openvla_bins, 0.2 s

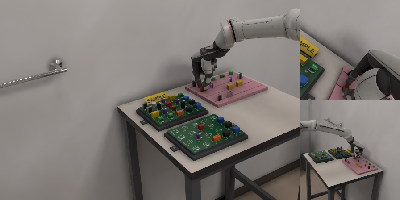R 215 -62 1479, 5 88 48, -49 -40 78, 1, tips 21 51 177, 23 82 179, 9 63 91, -14 59 81, -31 59 73. Base. Camera 654, -8 -89 -44

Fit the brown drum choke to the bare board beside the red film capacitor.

128 128 128 128 128 128 0 128 128 128 128 128 128 128 128 128 128 128 128 128 128 128 128 128 128
